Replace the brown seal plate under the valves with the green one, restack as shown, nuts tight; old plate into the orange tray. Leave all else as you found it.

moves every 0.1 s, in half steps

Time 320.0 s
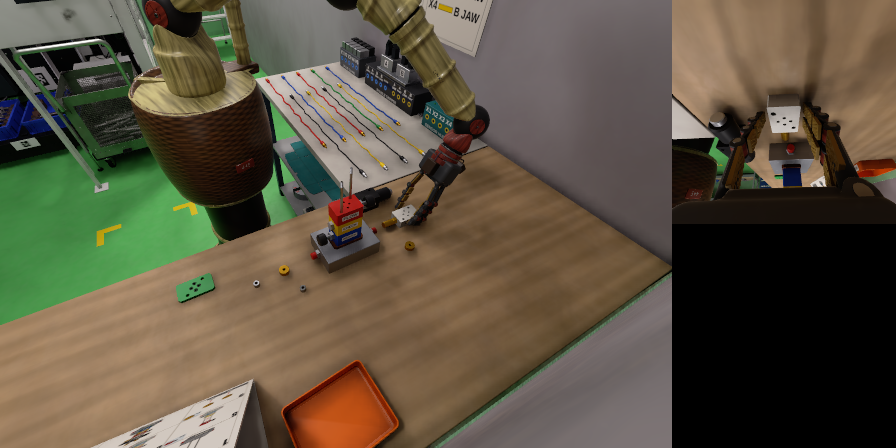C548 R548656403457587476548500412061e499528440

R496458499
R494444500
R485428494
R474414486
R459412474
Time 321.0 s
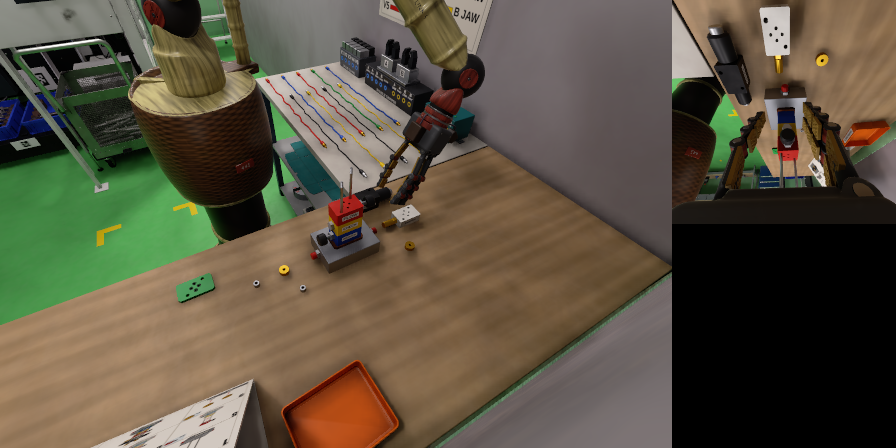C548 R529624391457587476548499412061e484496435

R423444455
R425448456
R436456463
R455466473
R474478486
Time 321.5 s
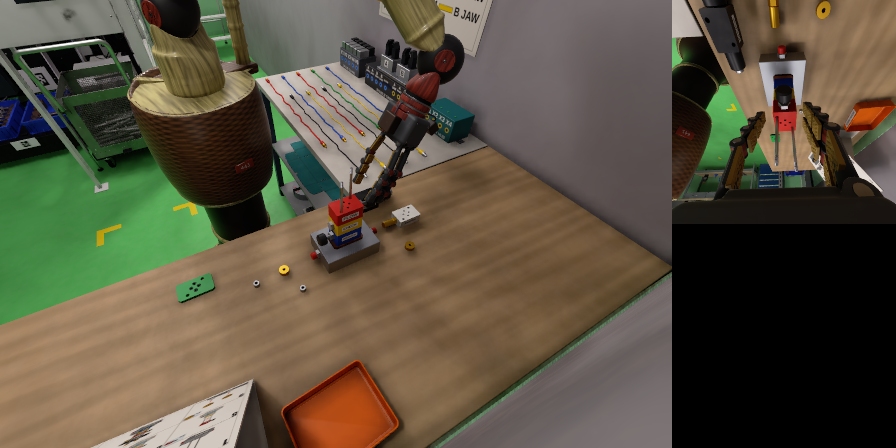C548 R514614382457587476548500412061e473483431

R487488494
hold
Re517506494
hold
hold
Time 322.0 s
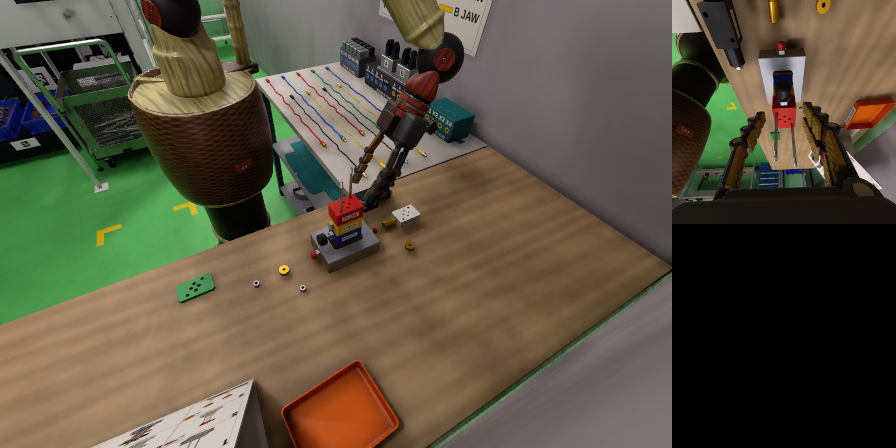C548 R514613382457587476548500412061e472482431

hold
R485510494
R472524486
R462538482
R461538480500500500473
R464534483
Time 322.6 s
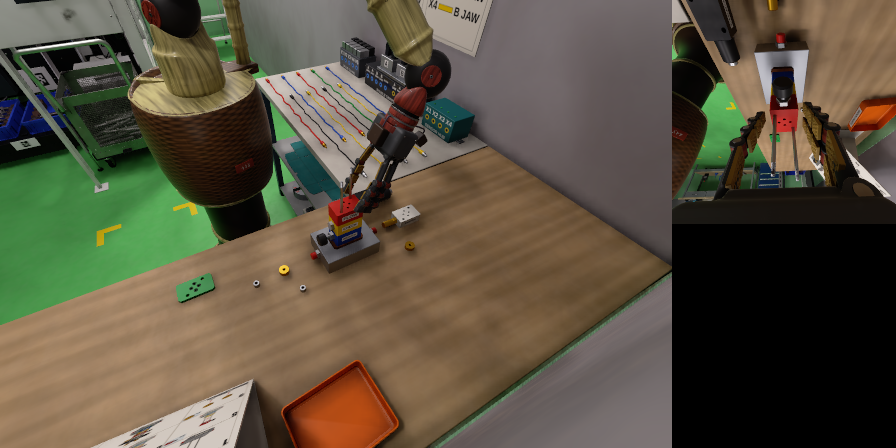C548 R508620378456587476548500412061e472484428

R469528485
R480514492
hold
hold
hold
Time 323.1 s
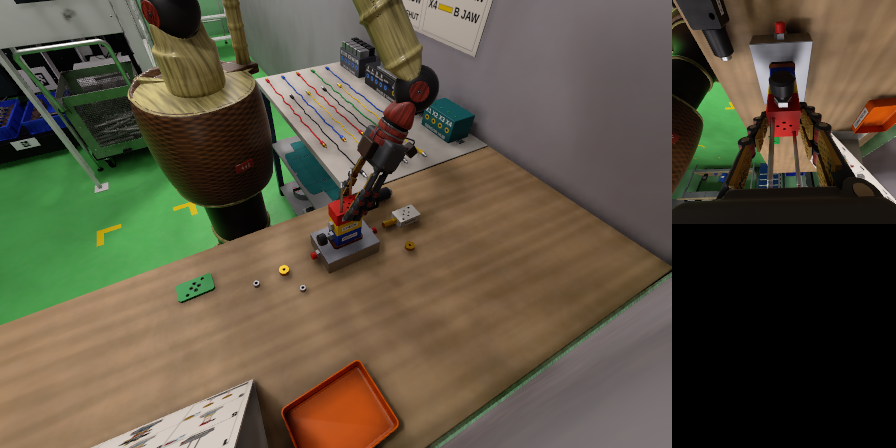C548 R504624376456587476548500412046e471485426

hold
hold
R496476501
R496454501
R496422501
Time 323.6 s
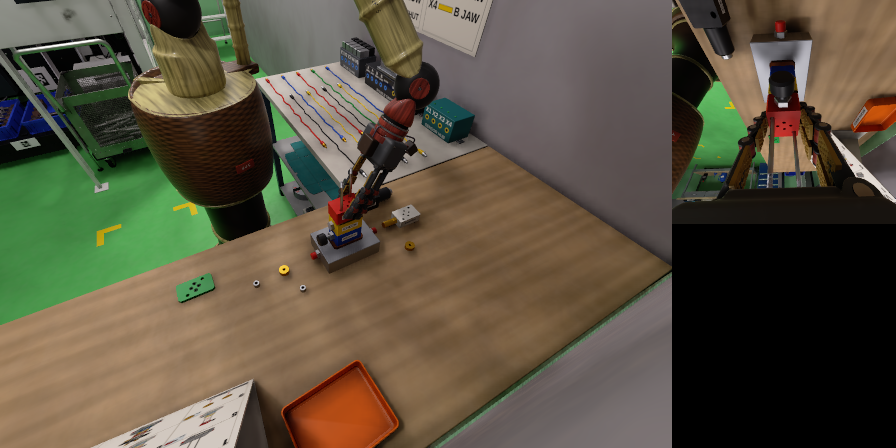C548 R504622376456587476548500412045e470483427

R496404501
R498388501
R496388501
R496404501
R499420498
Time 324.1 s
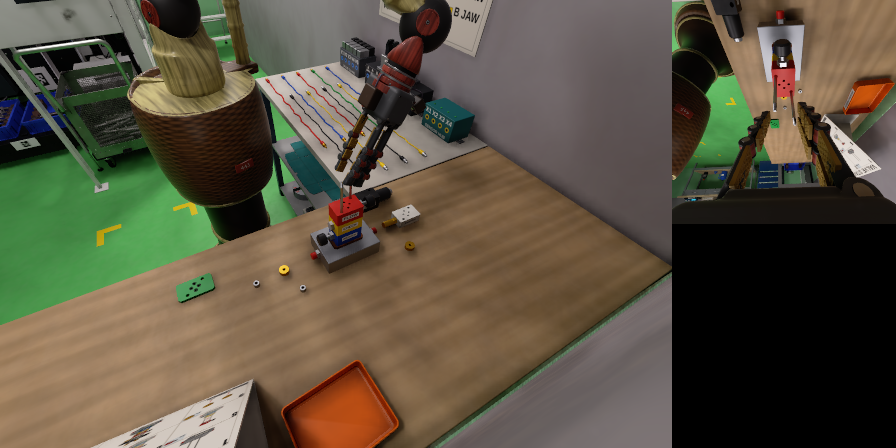C548 R504597377457587476548499412042e460470432

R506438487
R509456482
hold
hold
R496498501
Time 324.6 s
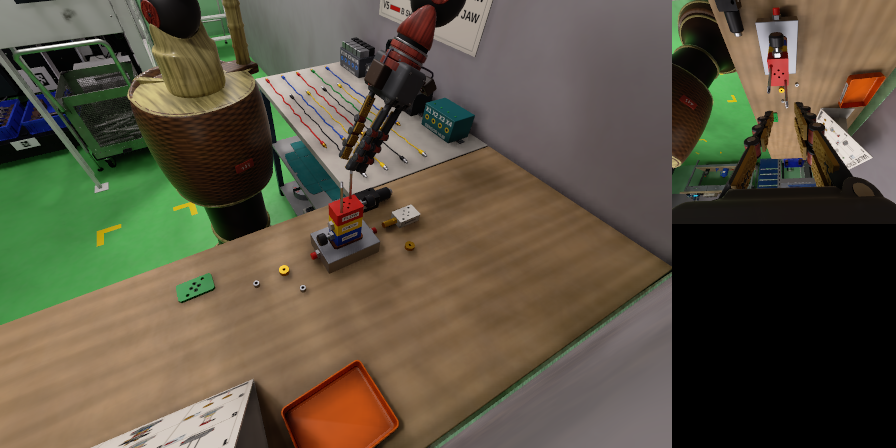C548 R505588374456587476548500412034e459468432

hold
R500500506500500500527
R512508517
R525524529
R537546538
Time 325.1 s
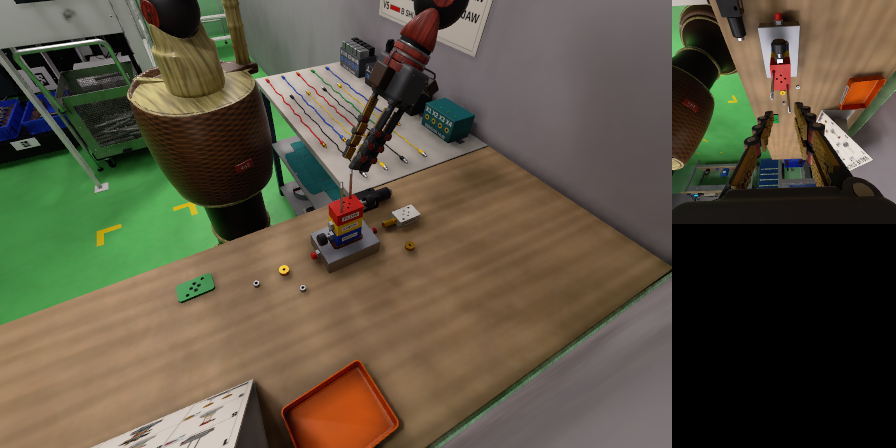C548 R508590377456587476548500412035e461469433

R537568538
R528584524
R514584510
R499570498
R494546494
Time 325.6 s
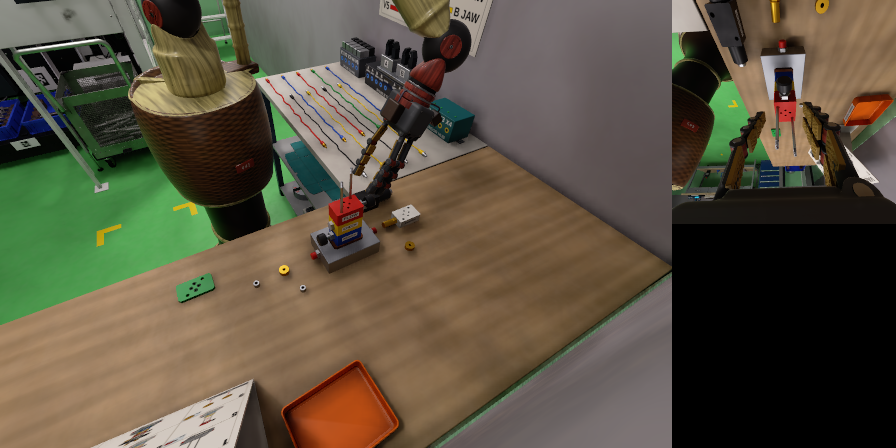C548 R515610382455586476548501412061e472481432

R492522494
hold
hold
hold
hold
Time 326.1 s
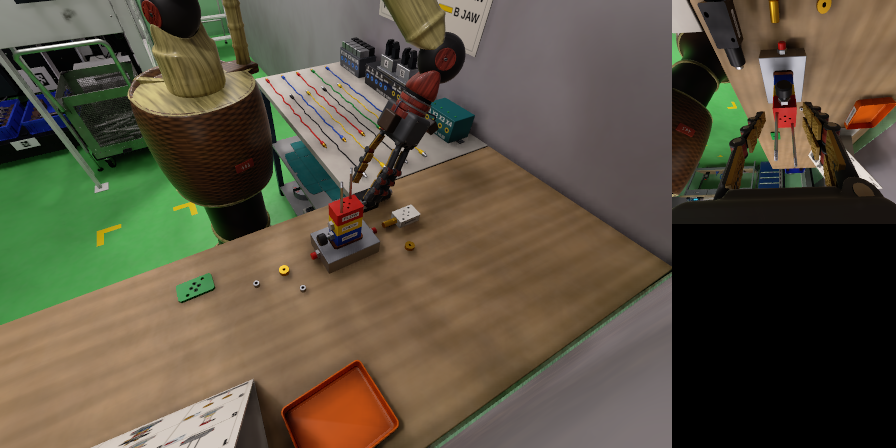C548 R514613382456587476548500412061e472482431

R485512493
R472526486
R460538482
R459538480500500500473
R462536482
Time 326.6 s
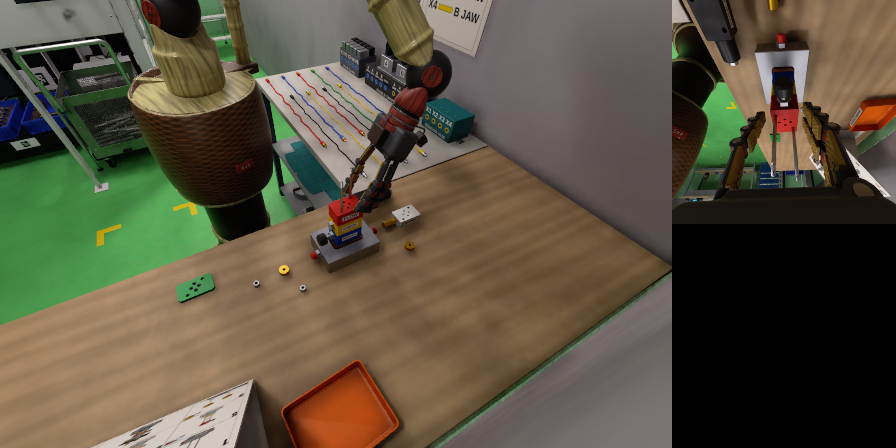C548 R508620378456587477548501412061e472484428

R469528483
R482514491
hold
hold
R496496501
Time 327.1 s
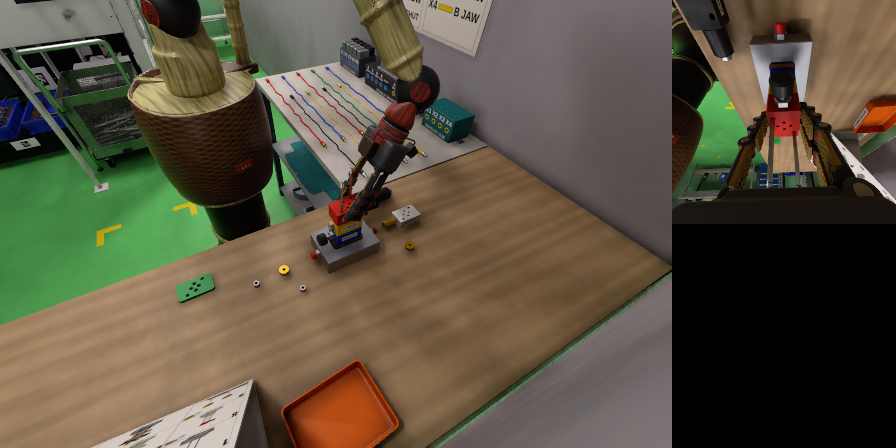C548 R504624376456587476548500412046e471486426

hold
hold
hold
R496478501
R496454501
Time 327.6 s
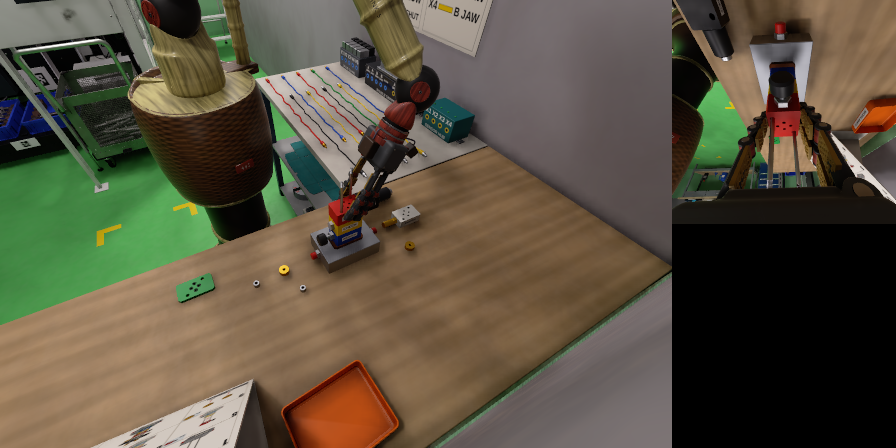C548 R504624376456586476548500412045e471486426

R496422501
R498396501
R498388501
R498390501
R496400501
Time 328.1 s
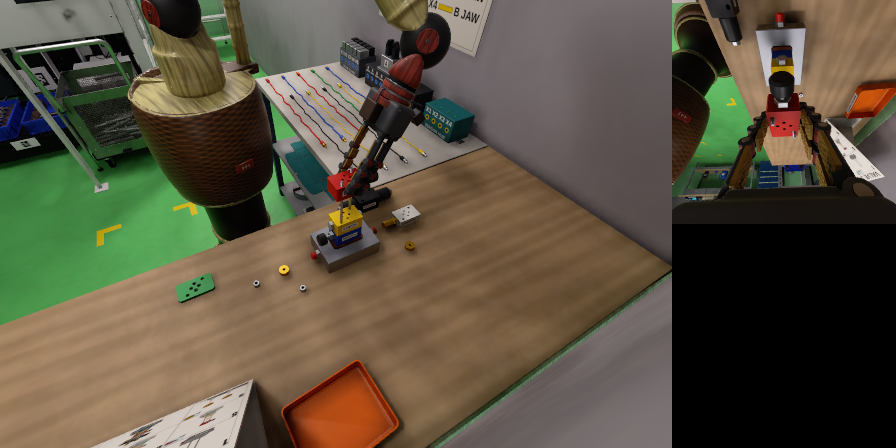C548 R504602376456587476548500412045e463473430

R497408499
R505426490
R513444476
R528474454
R540502437
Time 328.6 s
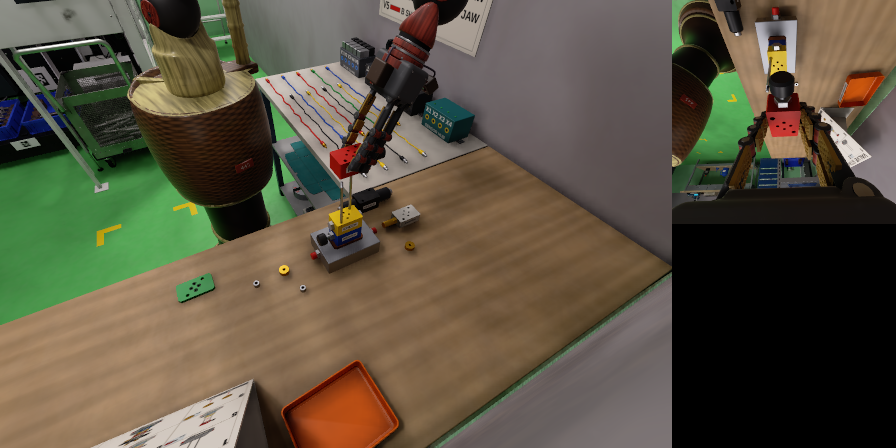C548 R507587372456587477548500412045e460469431

R544536432
R541558435
R534574446
R527582455
R523588462
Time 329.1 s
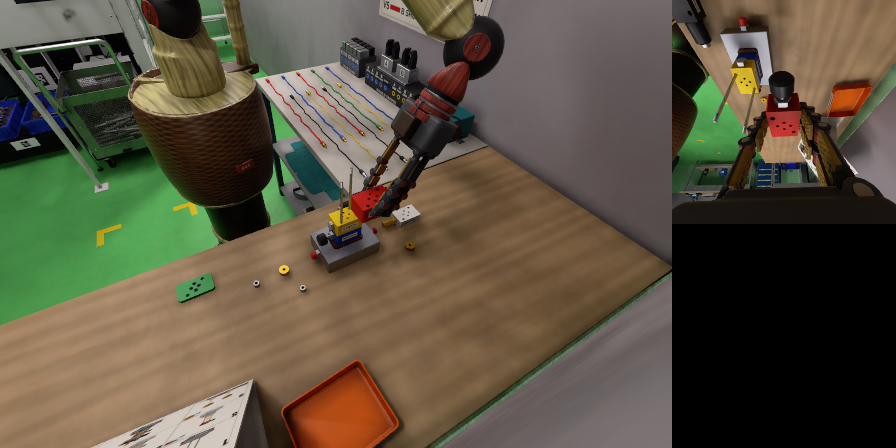C548 R517603357455586477547501412045e471486420

R520592466
R517596471
R514598474
R512600479
R509600484
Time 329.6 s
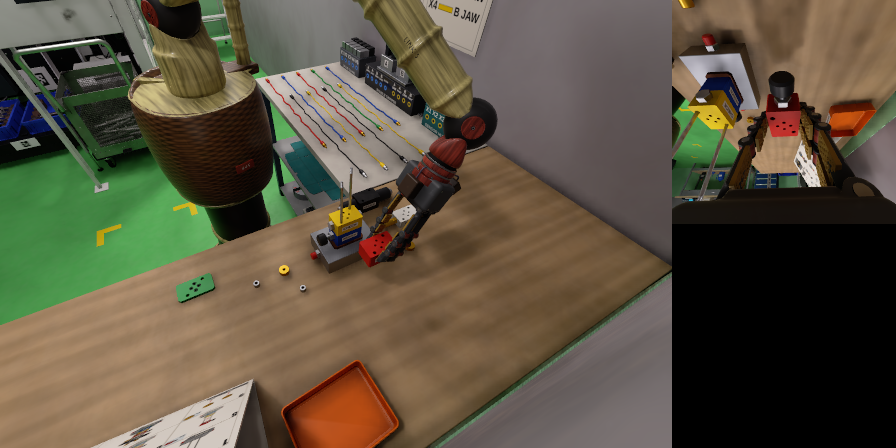C548 R522629349455586477547501412045e480507412

R509600489
R506596492
R502580495
R499566496497498497516
R499542498
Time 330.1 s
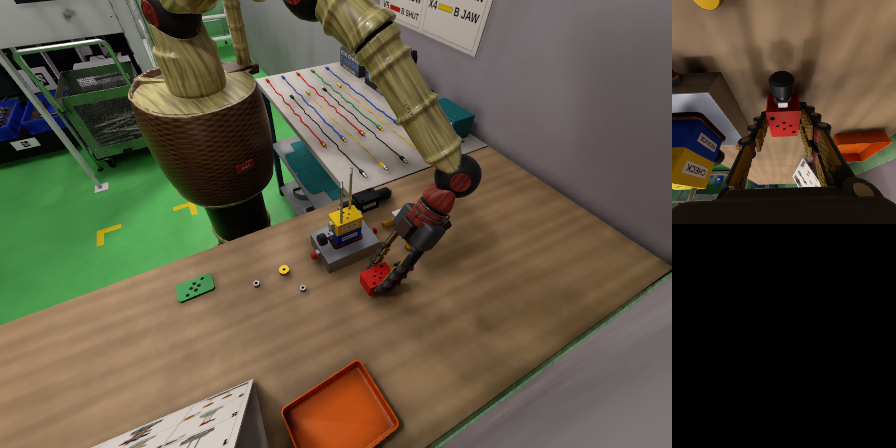C548 R523653347456586476548500412045e485526408

R498522501499500498500
R501504502
hold
hold
hold
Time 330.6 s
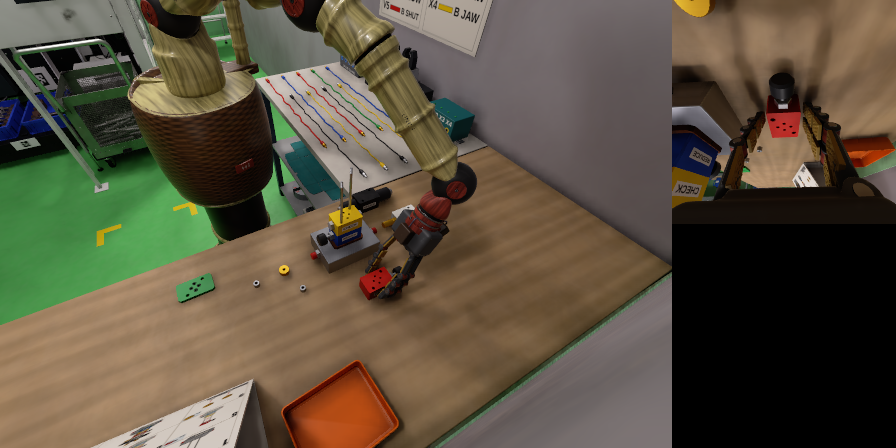C548 R524657347456587476548500412061e485529408

hold
hold
hold
hold
R496482501
R496466501
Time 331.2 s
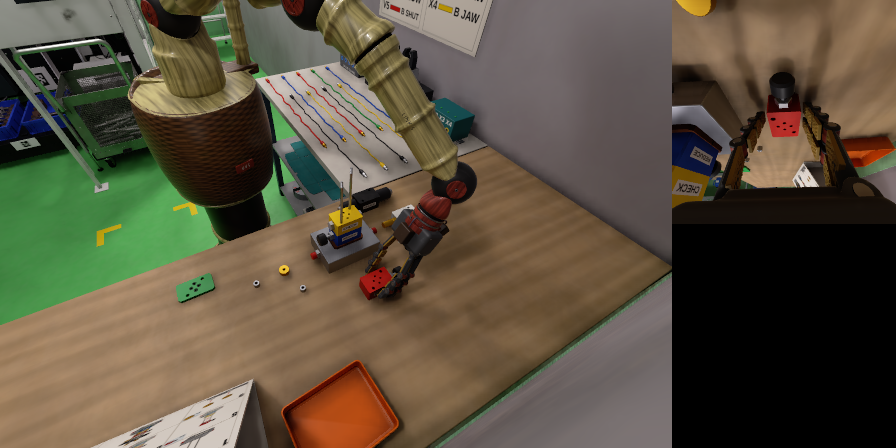C548 R524655347456587476548500412061e485529408

R497446499
R497434503
R500420517
R506410536
R510414564
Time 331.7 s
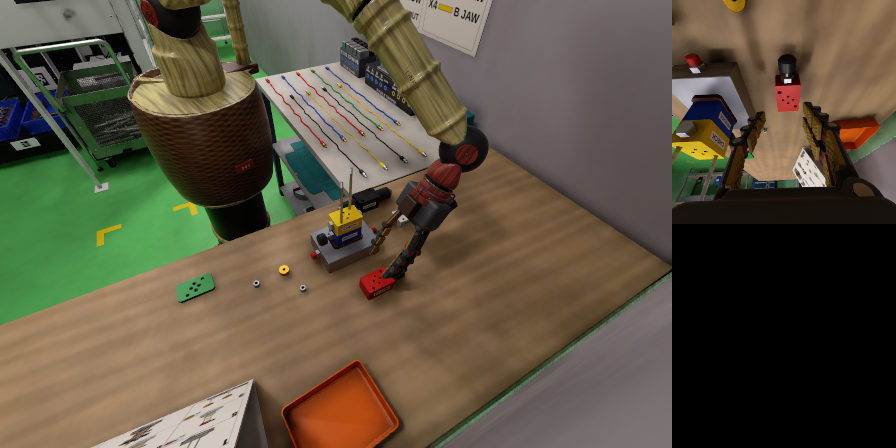C548 R525638351457587476548499412061e483515411

R511426585
R503442601
R496452603
R473462598
R454468586
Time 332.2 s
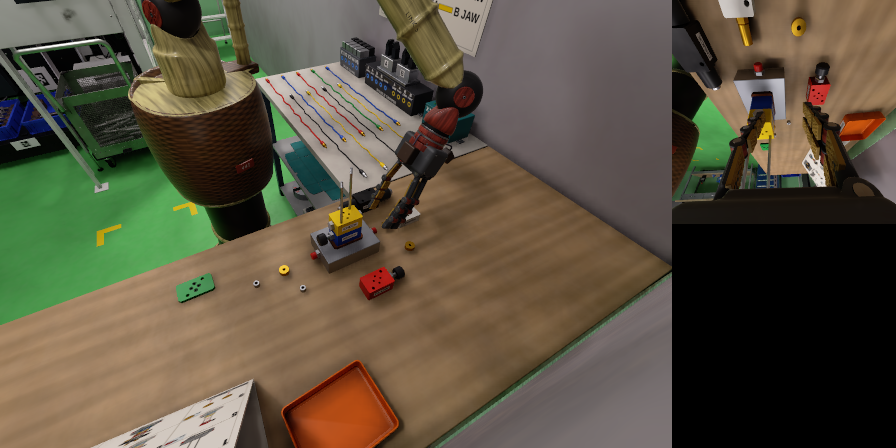C548 R523625375457587475548499412061e481497425

R440474559
R444478534
R462486513
R482494504
R494498500
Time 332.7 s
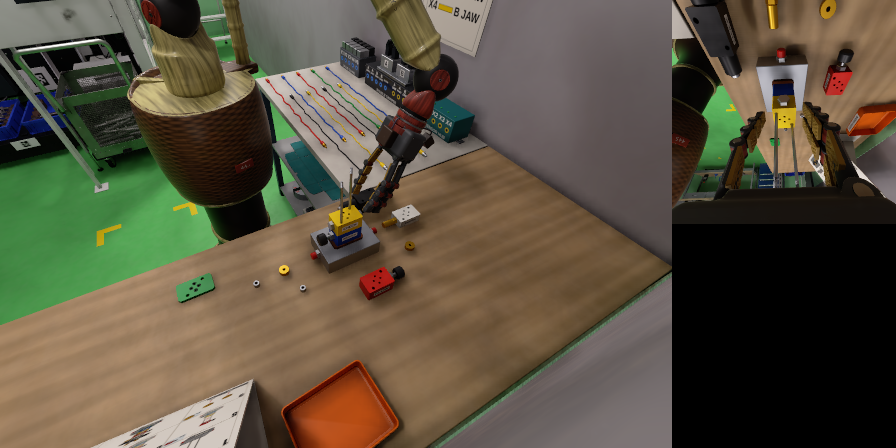C548 R514622382456587476548499412061e475488430

hold
hold
hold
hold
hold
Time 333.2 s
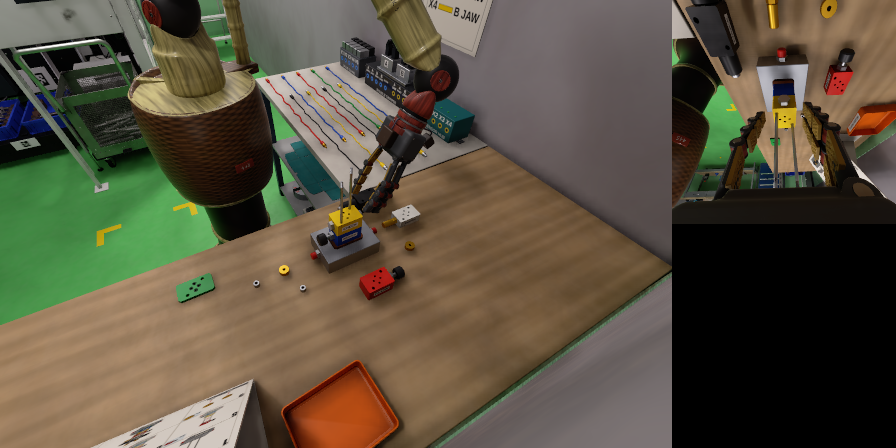C548 R514622382456587476548500412061e475488430

R485512493
R472526486
R460536482
R461536480500500500473
R464534481
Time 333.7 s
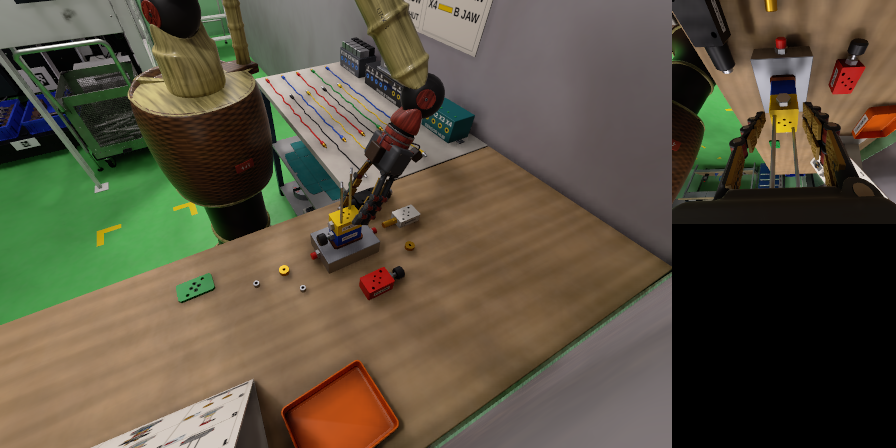C548 R507630378456586476547500412061e474490427

R469528485
R482514491
hold
hold
R496496501
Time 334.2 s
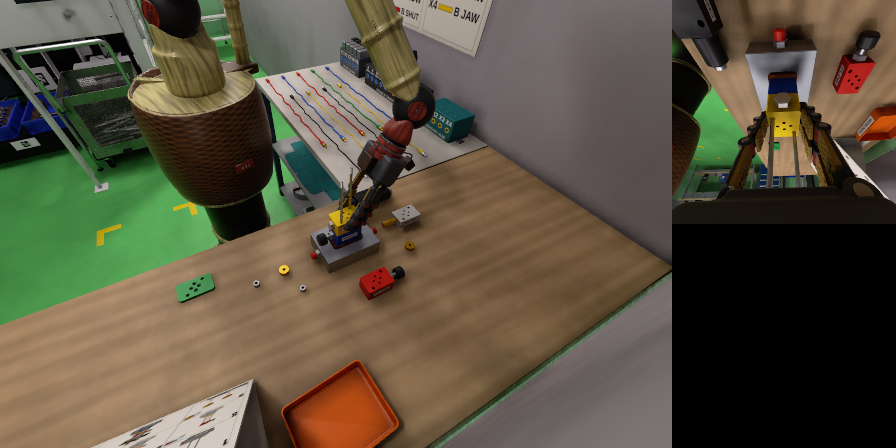C548 R504633376456586476548500412046e474492425

hold
hold
hold
R496468501
R496438501
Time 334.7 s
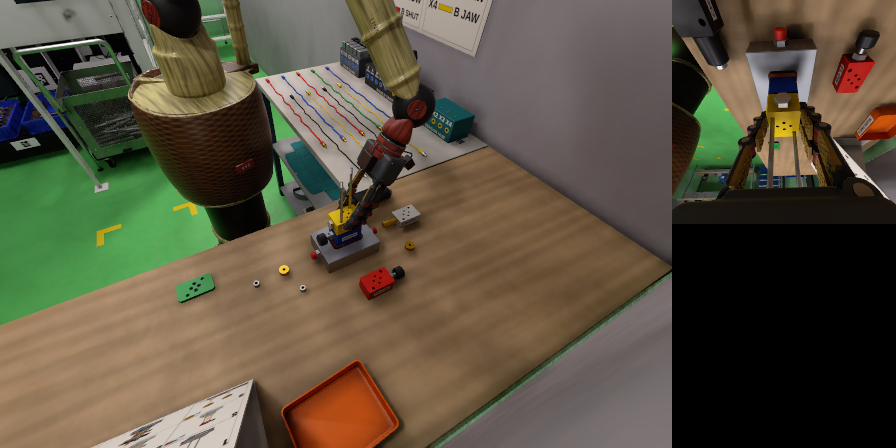C548 R504631376456586476548500412045e474492425

R498400501
R498376501
R498366501
R498368501
R496380499
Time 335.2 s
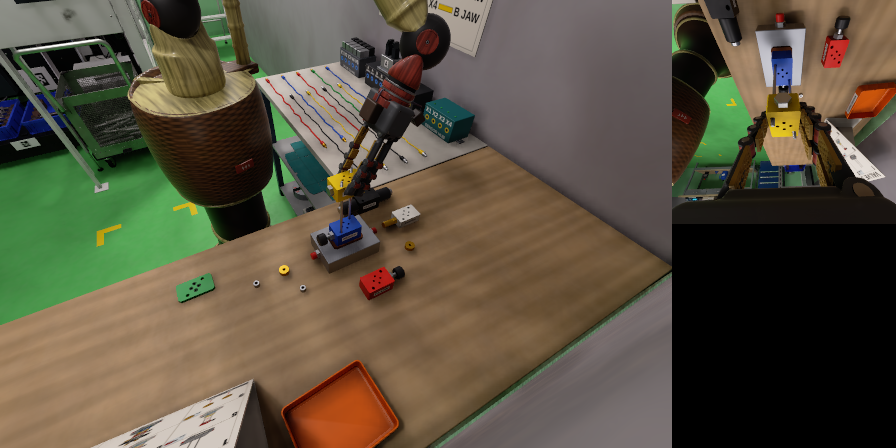C548 R504602376456587476548500412045e463475430

R494390502
R487414511
R474440522
R458474538
R445500549
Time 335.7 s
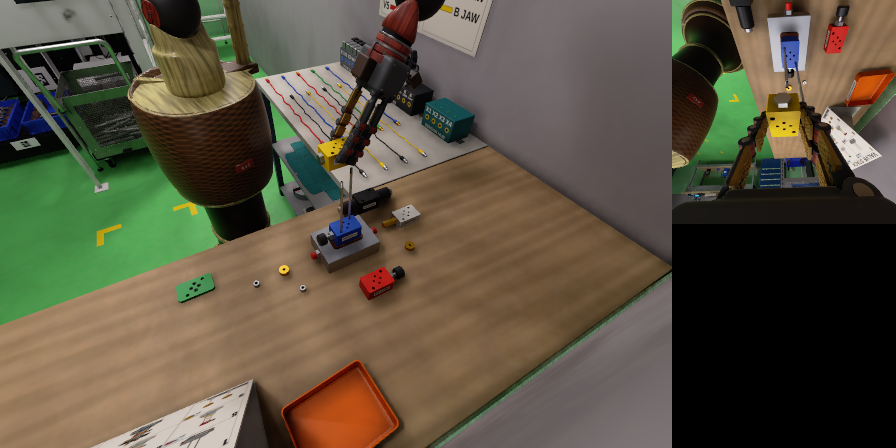C548 R498588382456587476548500412045e454464436

R439532557
R441554555
R451574547
R461584539
R469592532
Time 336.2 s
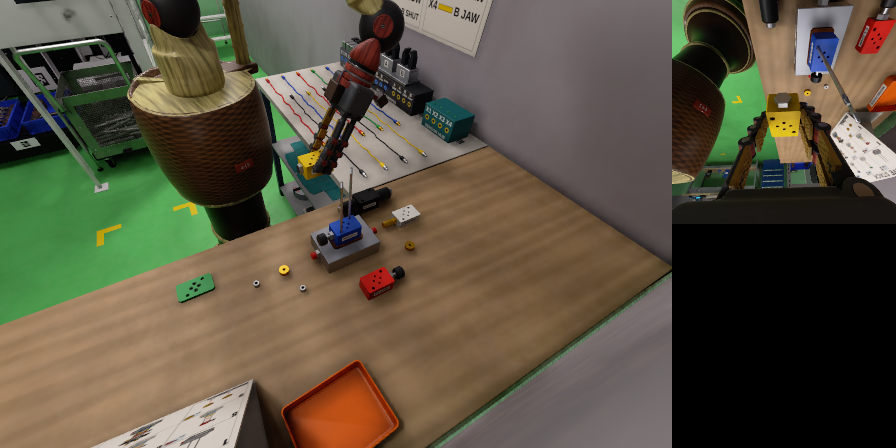C548 R486606393456586476548500412045e453465439

R472594529
R476596523
R481598519
R486600515
R489600512
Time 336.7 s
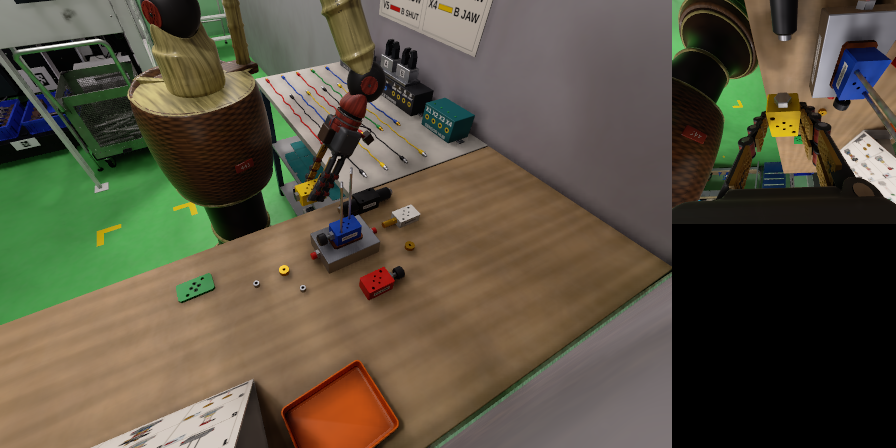C548 R482633398455586476547500412045e463479436

R496598508499498498500
R498596507
R499580504
R499564503499500498516
R498540501
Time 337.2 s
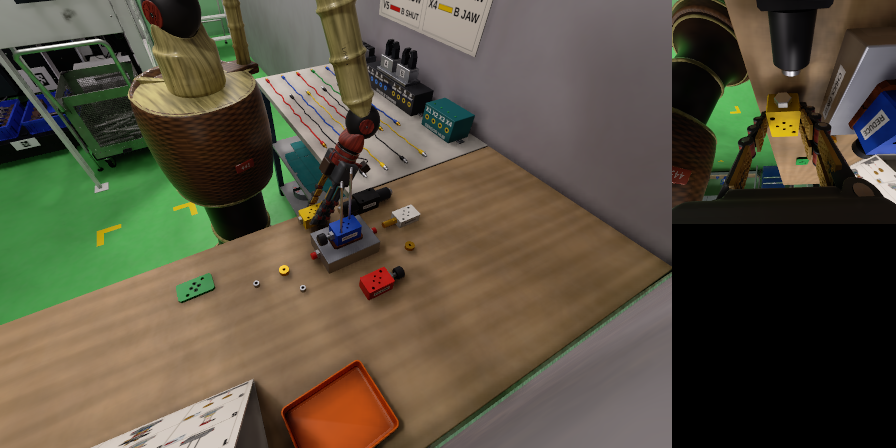C548 R481655399456587476548500412045e473497432

R496522501
R500504500
hold
hold
hold
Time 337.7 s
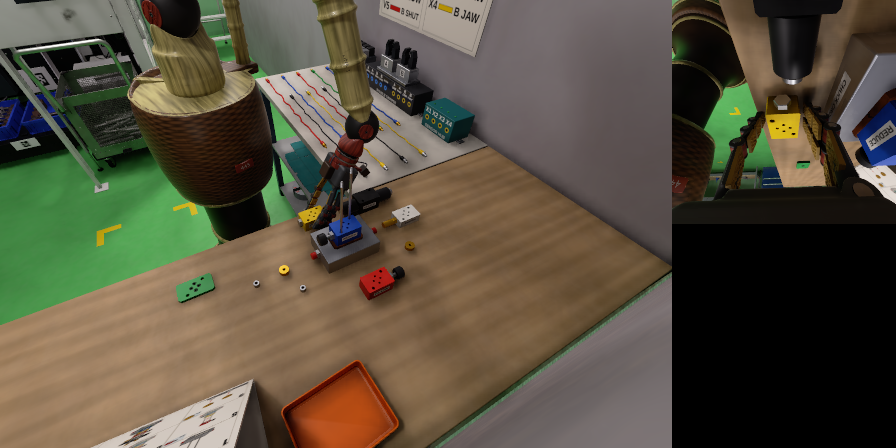C548 R482657399456587476548500412061e475499432

hold
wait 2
R496484499
R496466499
R497448499
R501438502
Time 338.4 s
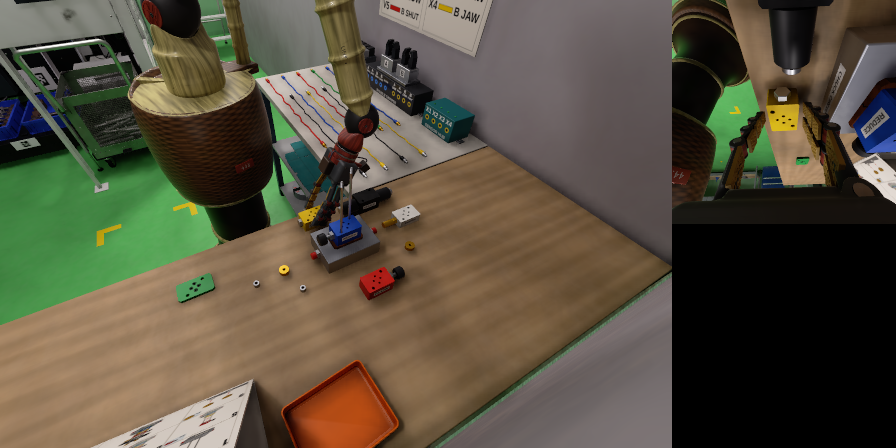C548 R481652399457587476548499412061e472495433

R511432507
R527432510
R551440514
R573448515
R590460509
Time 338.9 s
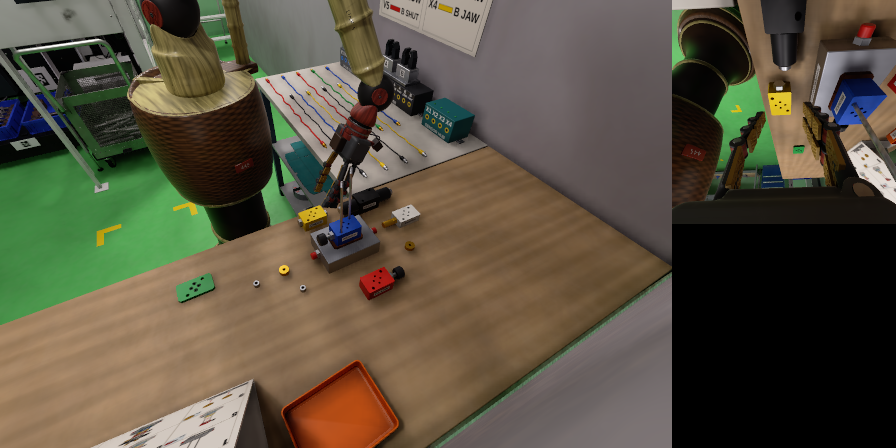C548 R491637402457587476548499412061e470486438

R594470495
R586480472
R574486451
R552488429
R533488419
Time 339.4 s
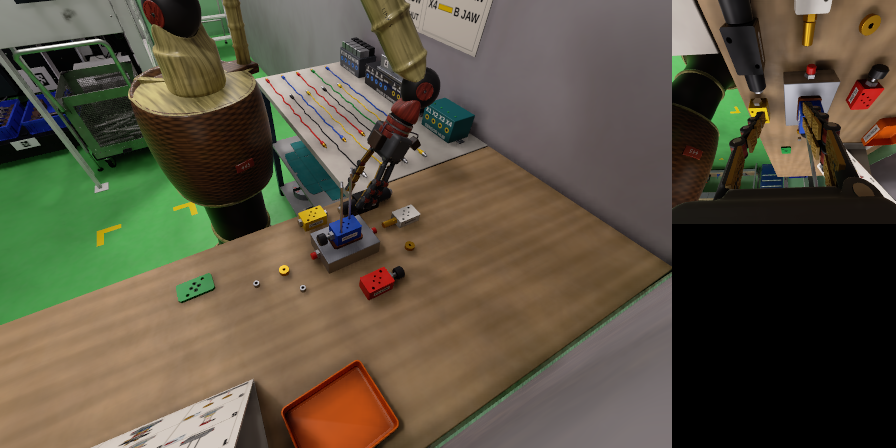C548 R512632394456586476548500412061e477492435

R514486425
R502488446
R496492470
R496494489
Re516504492
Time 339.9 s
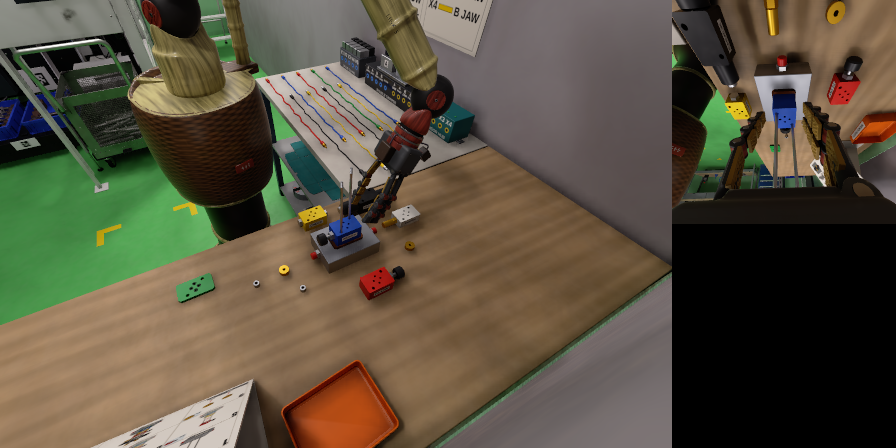C548 R514631382456587476548500412061e477494429

hold
hold
hold
hold
R485512493
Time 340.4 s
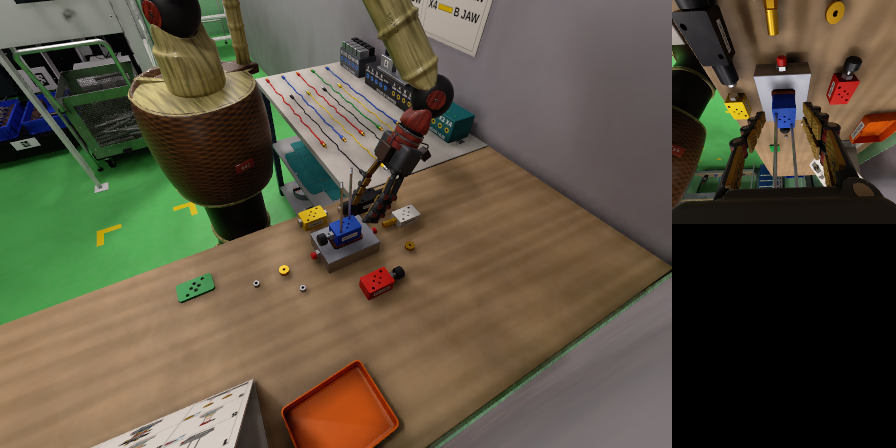C548 R514631382456587476548500412061e478494429

R472528486
R460540482
R461540480500500500473
R464538481
R469532485
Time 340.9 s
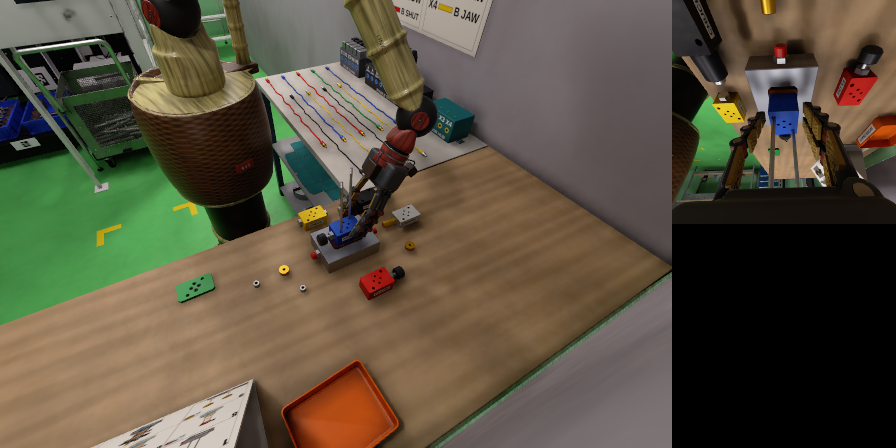C548 R506640377456587476548500412061e477498424

R480516492
hold
hold
hold
hold
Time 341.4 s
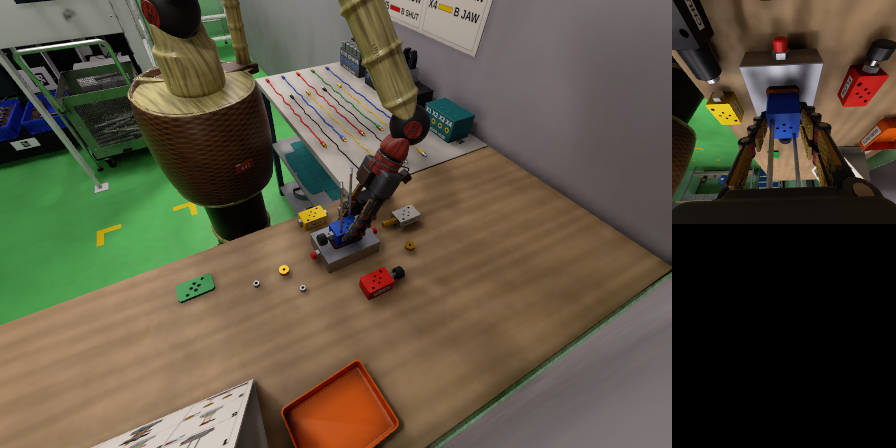C548 R504643376456587476548500412046e477499423

hold
hold
hold
R498494501
hold
hold
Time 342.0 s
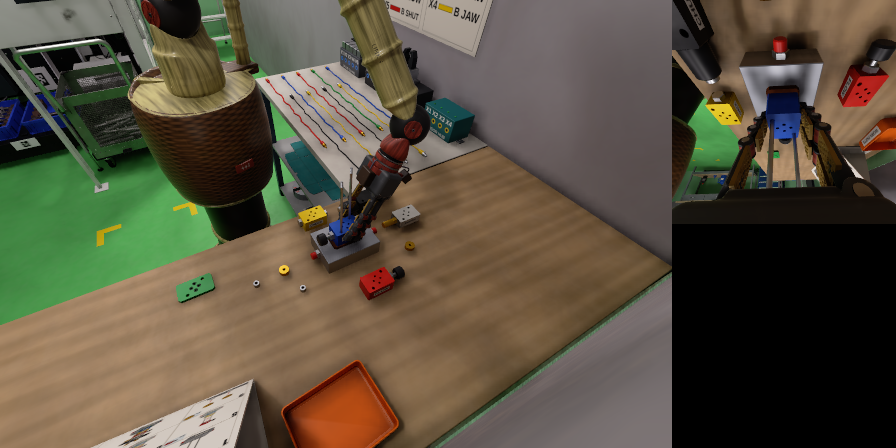C548 R504643376456587476548500412045e477499423

R498468501
R498440501
R498404501
R498380501
R498368501
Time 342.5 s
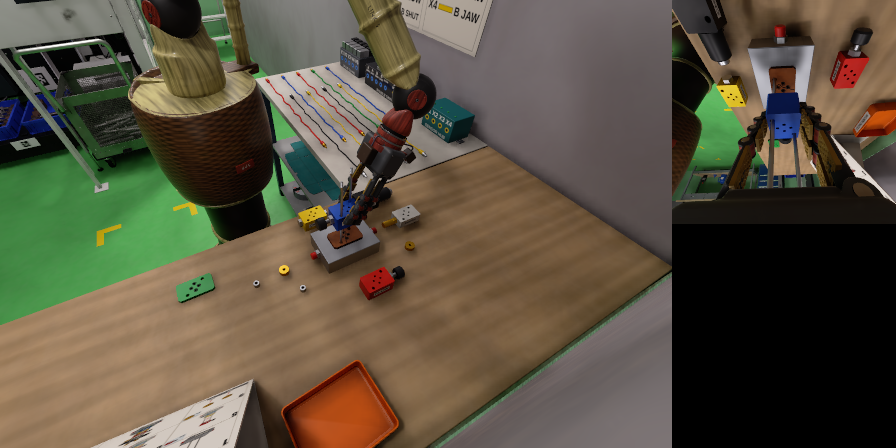C548 R504625376457587476548500412045e471488426

R498370501
R498376501
R496378501
R496382501
R497390499
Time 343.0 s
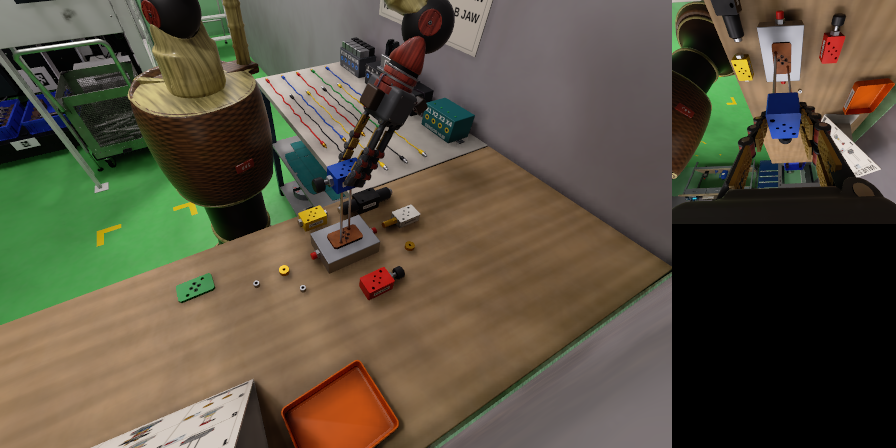C548 R504596376457587476548500412045e460472432

R497414486
R499440466
R499474437
R502502415
R495534406
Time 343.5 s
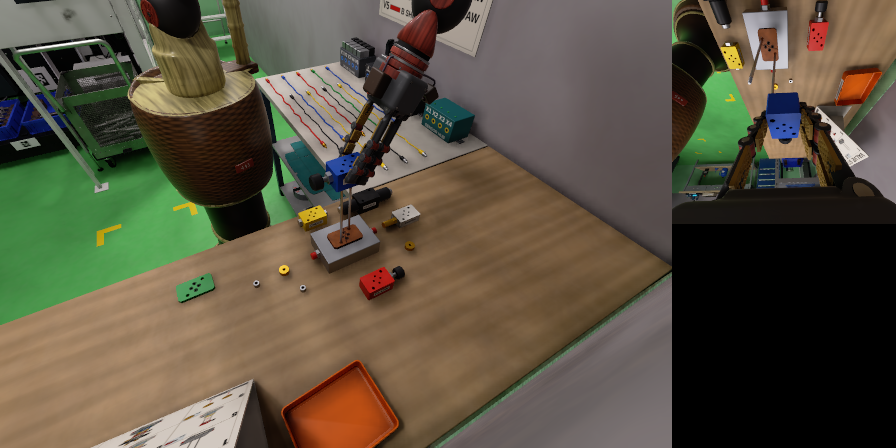C548 R505589363456587477548501412045e458470428

R493552412
R486570424
R485578433
R484586442
R485590446
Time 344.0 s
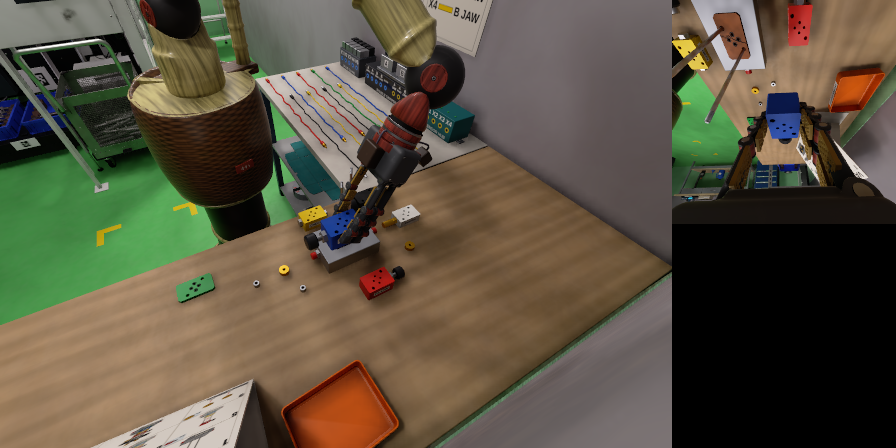C548 R502610345456587477548501412045e464484414

R484596453
R484598459
R482600466
R483600470
R483602476
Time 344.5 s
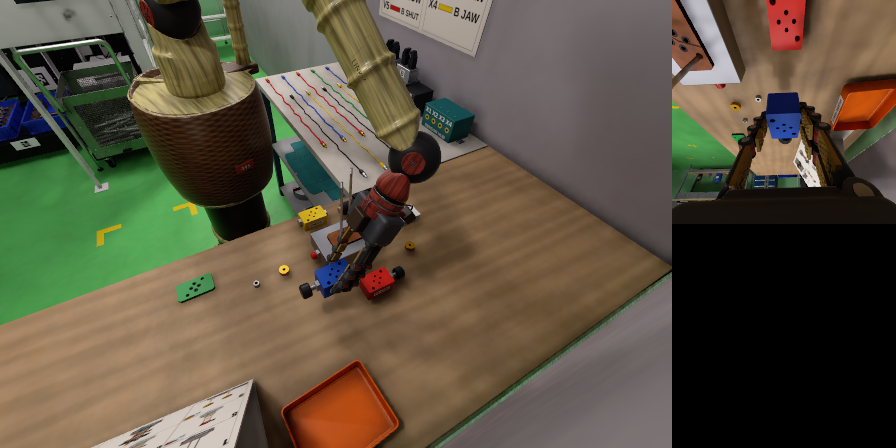C548 R498636335456587477548501412045e468503403

R485598480
R487584486
R491568493497500499516
R495544498
R497524503
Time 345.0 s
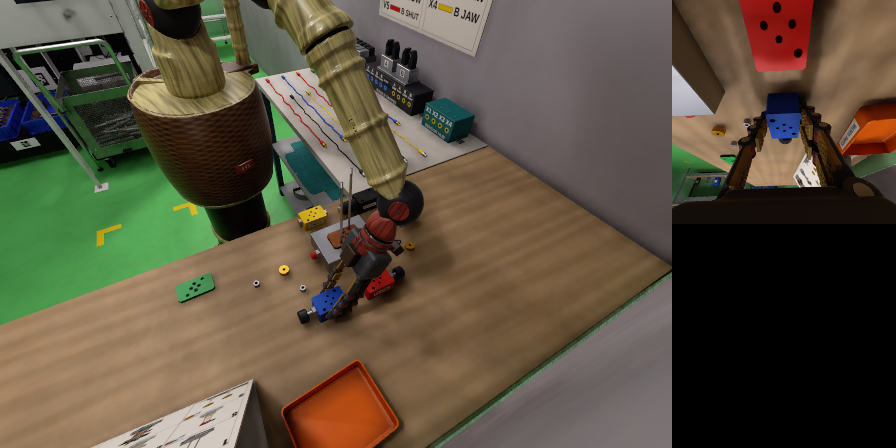C548 R496656332456587477547500412046e471518398

R501504502
hold
R496504501
hold
hold
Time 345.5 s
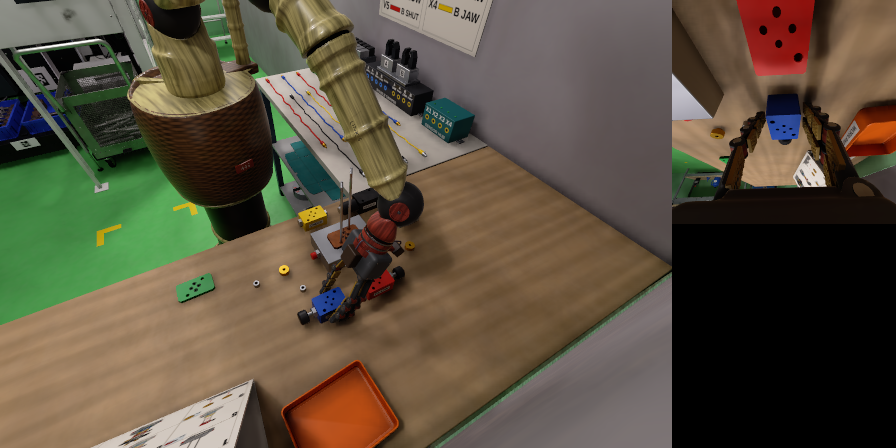C548 R496656332456587476547500412061e472520398

hold
hold
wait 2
Re512510492
R498498501
hold
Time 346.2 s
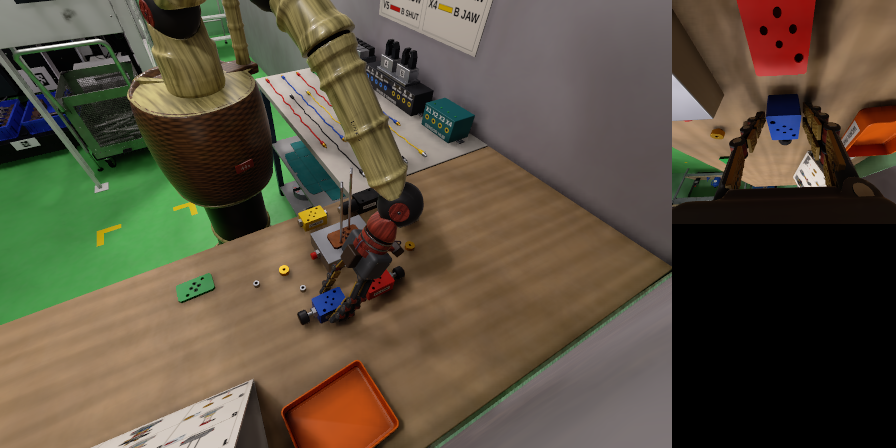C548 R496657332456587476548500412061e472520397

hold
hold
R496480501
R496462501
R498442501500500500500
R499434504
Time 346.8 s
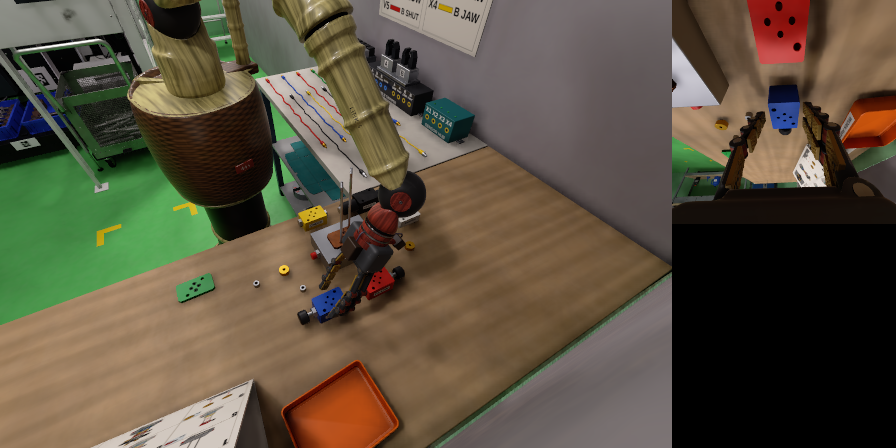C548 R496649332456587476548500412061e471515398

R508432516501500497500
R521438535503500497500
R542450560504500494500
R559460579506500492500
R569474590506500492500
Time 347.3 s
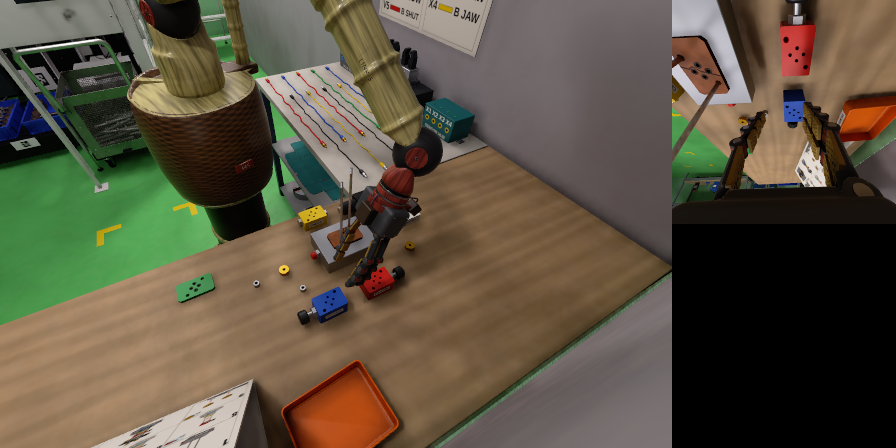C548 R506637345461589478548499412061e471503406

R568488593506500492500
R563502597506502492500
R552510601506502492500
R527516607506500492500
R503516607506500492500
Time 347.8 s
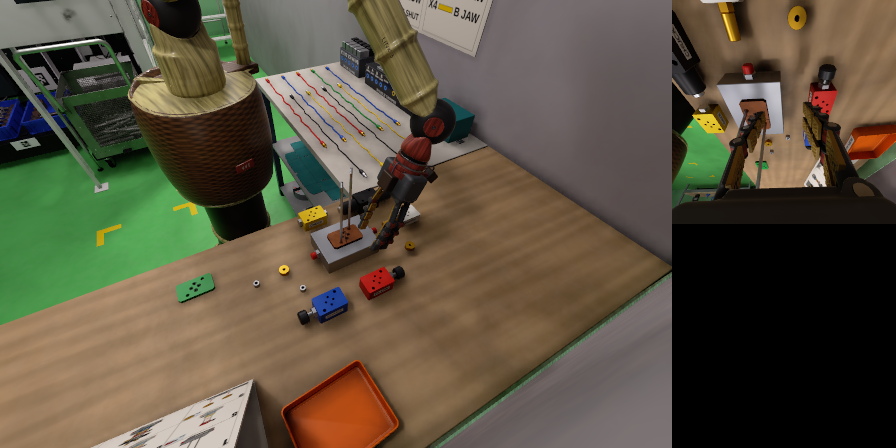C548 R519639370466592481548499412061e477499419

R480512589506500492500
R474506564
R478502533505502496500
R488500513
hold
